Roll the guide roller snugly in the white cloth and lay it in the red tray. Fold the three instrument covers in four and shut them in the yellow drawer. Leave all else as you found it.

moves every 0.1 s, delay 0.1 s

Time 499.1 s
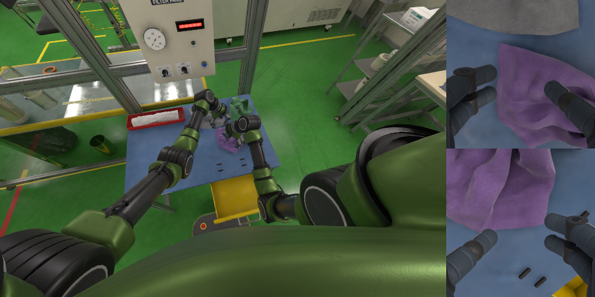C562 R513686359500600500583500444045t500469646i512531647m488530647e549652268 L495686390500600500596500527045t500532646i512470647m488470647e459622301

Re499516504 Le500515502
L499503499
hold
hold
R501507498 L500506499
R501513497 L501512499
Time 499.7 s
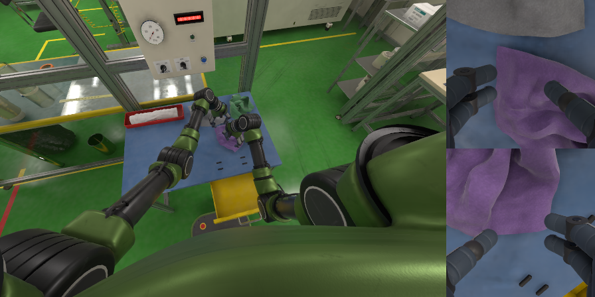C562 R513684359500600500583500444045t500469646i512531647m488530647e548654269 L495684390500600500596500527045t500532646i512470647m488470647e459623301

R501518497 L501517499
R501519497500501500500 L501518499
R501518497 L501518499
R501517497 L501516499
R501514498 L500514498
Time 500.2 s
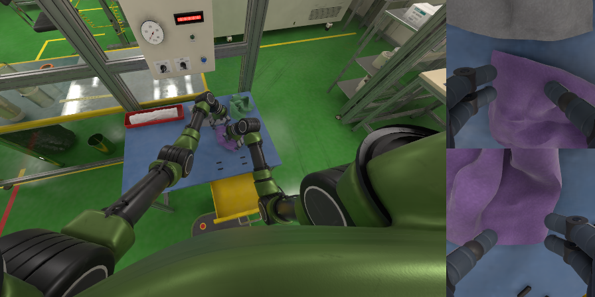C562 R514691359500600500582500443045t500469646i512531647m488530647e549654266 L496691390500600500596500527045t500532646i512470647m488470647e460621302

R500512498 L500512498
R500510499 L500510499
R500508499 L500508499
R500505499
L499502498
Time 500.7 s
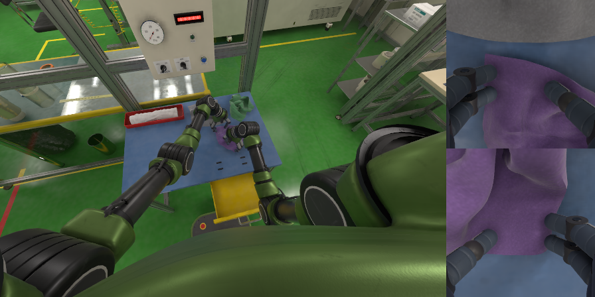C562 R514697358500600500582500443045t500469646i512531647m488530647e549654265 L496696391500600500596500527045t500532646i512470647m488470647e460619304

L499500498
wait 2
R499501499 Lm500499500
L499501498
R499502499 L499502498
hold
Lm500499500
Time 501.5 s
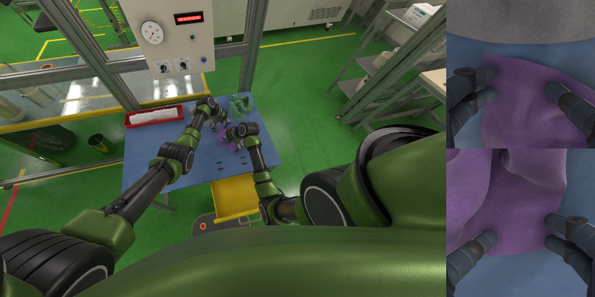C562 R514697359500600500582500443045t500469646i512531646m488530647e549654266 L496697391500600500596500527045t500532646i512470647m488470647e460619304

Rm500501500
R500502499500500500500
hold
Ri500500501
hold
Li500499500m500498500
hold
Rt500504500i500496501m500497501 Lt500496500i500504500m500503500
Rt500505500i500495500m500496500 Lt500495500m500504500
R499501499t500505500m500495500 Li500505500
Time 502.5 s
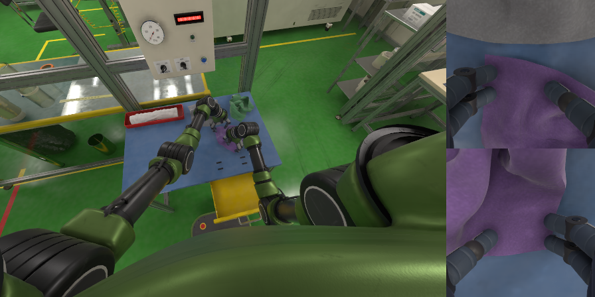C562 R514697359501600500582499443039t500472646i512528647m488528647e549654266 L496697391500600500596500527040t500529646i512472646m488472646e460619304

Rt500505500i500495500m500495500 Lt500495500i500505500m500504500
Rt500505500i500495500m500495500 Lt500495500i500505500m500504500
Rt500505500m500495500 L499502498t500495500m500504500
R500502499t500505500i500496500m500495500 Lt500495500i500505500m500504500
Rt500505500i500496500m500496500 Lt500495500m500504500
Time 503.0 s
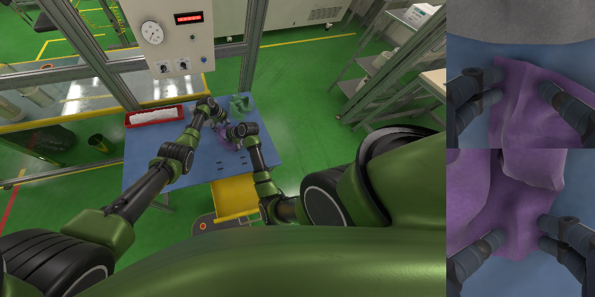C562 R514697359500600500582500443027t500478646i512523646m488522646e549654266 L496697391500600500596500527030t500524645i512477646m488476646e460619304

Rt500505500i500496500m500496500 Lt500495500i500504500m500504500
Rt500505500i500496500m500496500 Lt500495500i500505500m500504500
Rt500505500i500496501m500496501 Lt500495500m500504500
Rt500505500i500496501m500496501 Lt500495500i500505500m500504501
Rt500505500i500496500m500496500 Lt500495500i500504500m500504500
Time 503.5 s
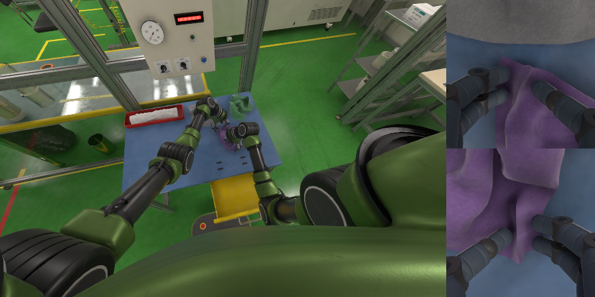C562 R514697359500600500582500443015t500485646i512517646m488516647e549654266 L496697391500600500596500527018t500517645i512482646m488482646e460619304

Rt500505500i500495500m500495500 Lt500495500i500505500m500504500
Rt500505500i500495500m500495500 Lt500495500i500505500m500505500
Rt500505500 Lt500495500i500505500
Rt500506500i500496500m500495500 Lt500495500i500505500m500504500
R500502499t500506500i500495500m500495500 Lt500495500i500505500m500505500
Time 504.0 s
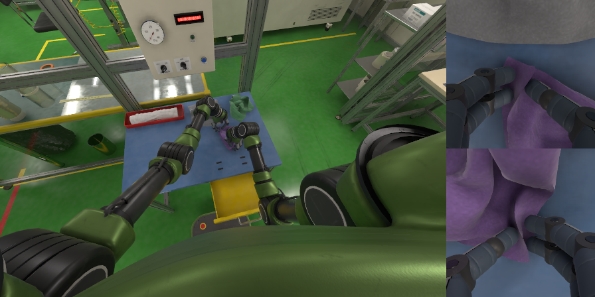C562 R514697359500600500582500443004t500490646i512512647m488511647e549654266 L496697391500600500596500527008t500512646i512487647m488487647e460619304

Rt500506499m500495500 Lt500495500i500506500m500505500
Rt500507499i500495500m500494500 Lt500500499i500506500m500505500
Rt500502499i500494500m500493499 Lt500500499i500507499m500506499
R500502499m500498499 L500502498i500502499m500506500
Ri500493499 Lm500506500
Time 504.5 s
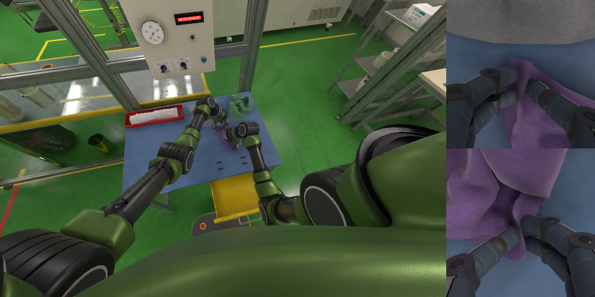C562 R514696359500600500582500443001t500490647i512508648m488509648e549654266 L496696391500600501596500527003t500512646i512491647m488493647e460619304

Ri500493499 L500502499t500499500m500506500
Rt500513494i500492496m500490496 Li500502499m500502499
Rt500522488i500485492m500483492 Lt500489496i500510497m500508496
Rt500530482i500480488m500477488 Lt500480490i500517493m500515492
Lt500474485i500521490m500520489
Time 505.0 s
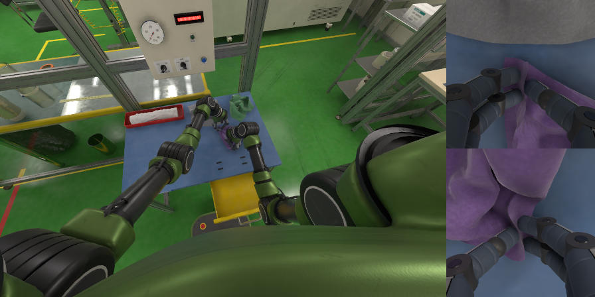C562 R514697359500600500582500443000t500491646i512506647m488508647e549654266 L496697391500600500596500527000t500511645i512493646m488496647e460619304

L499501498
hold
L500501498
R500502498 L500502498
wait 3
R500503499
hold
hold
R500502499m500477489
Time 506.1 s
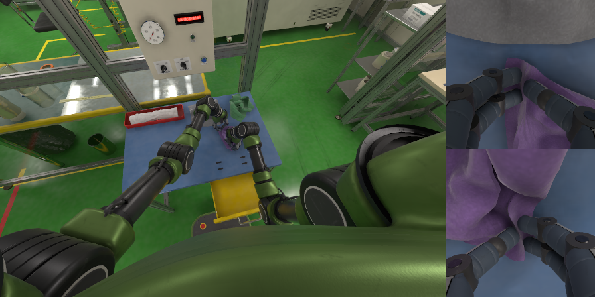C562 R514697359500600500582500443000t500491646i512506647m488508647e549654266 L496697391500600500596500527000t500510645i512493646m488496646e460619304

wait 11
R500501498 L500501498
R500496498e500493500 L500496498e500490503
R500488499e500485500 L500487498e500482503
R500477499e500476501 L500477498e500474502
R500468499e500472502 L499468499e500472501
R500465498e499472502 L499465498e500472500
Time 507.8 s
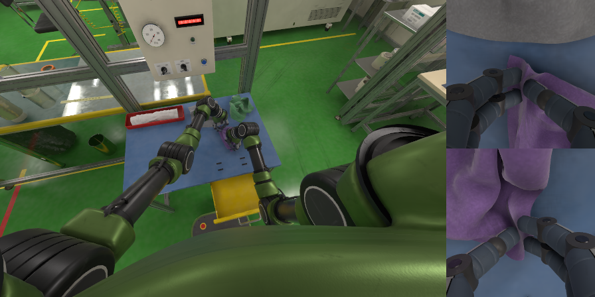C562 R514697358500600500582500443000t500491646i512506646m488509647e549653265 L496697390500600500596500527000t500510645i512494646m488496646e460618303

R500466498e499472503 L499466498e500472501
R500470499e499472502 L499469498e500471502
R500473500e499472502 L499471499e500469503
R499473500e499472502 L499472499e500468503
R499471499e499472502 L500471499e500469503
